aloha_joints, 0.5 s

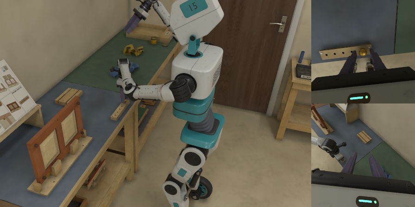R joints 85 41 -30 77 -99 103 -15, 596 -260 440, 47 48 -74, 72 -70 1, 44. L joints 66 -8 -66 54 -125 96 60, 518 -55 53, 0 0 -100, 9 -100 0, 48. Torso joints 380. Base. Camera -330 1467 1194, 32 -77 -56, -92 -40 2
[1.160, -0.138, -1.151, 0.942, -2.179, 1.683, 1.051, 0.37, 1.479, 0.709, -0.523, 1.340, -1.724, 1.794, -0.267, 0.34, 0.380, 0.000, 0.000, 0.000]

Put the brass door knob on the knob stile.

[1.151, -0.138, -1.157, 0.937, -2.184, 1.667, 1.048, 0.06, 1.479, 0.709, -0.523, 1.340, -1.724, 1.794, -0.267, 0.34, 0.380, 0.000, 0.000, 0.000]
